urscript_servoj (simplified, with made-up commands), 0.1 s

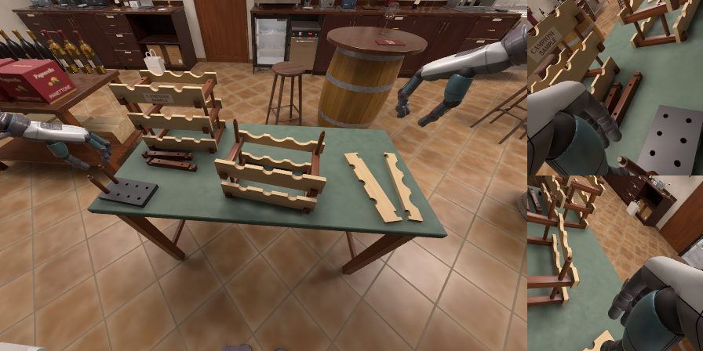R joints 118 76 -78 111 98 -66 -5, 667 -356 335, 0 0 -100, 77 64 0, 31, tips 21 32 153, 29 83 154, 5 84 155. L joints 79 91 -62 90 122 -57 -60, 598 634 147, 0 1 -100, -68 73 0, 38, tips 21 -29 153, 30 -87 155, 6 -88 155. Torso joints 442. Base. Head 5 50. Camera 211 6 593, 64 5 -77, 8 -100 0
right: servoj([2.0660, 1.3245, -1.3528, 1.9334, 1.7157, -1.1494, -0.0823])
right: rq_move(188)
right: set_thumb([0.021, 0.032, 0.153])
right: set_index([0.029, 0.083, 0.154])
right: set_middle([0.005, 0.084, 0.155])
left: servoj([1.3814, 1.5917, -1.0825, 1.5759, 2.1335, -1.0021, -1.0418])
left: rq_move(173)
left: set_thumb([0.021, -0.029, 0.153])
left: set_index([0.030, -0.087, 0.155])
left: set_middle([0.006, -0.088, 0.155])
set_torso([0.442])
set_base([0.000, 0.000, 0.0000])
set_head([0.0835, 0.8738])

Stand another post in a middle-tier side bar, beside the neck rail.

right: set_thumb([0.022, 0.032, 0.153])
left: servoj([1.3611, 1.5847, -1.0953, 1.5697, 2.1423, -0.9743, -1.0629])
left: rq_move(194)
left: set_thumb([0.021, -0.034, 0.153])
left: set_index([0.030, -0.082, 0.155])
left: set_middle([0.006, -0.083, 0.155])
set_base([0.000, 0.000, -0.0003])
set_head([0.0823, 0.8729])
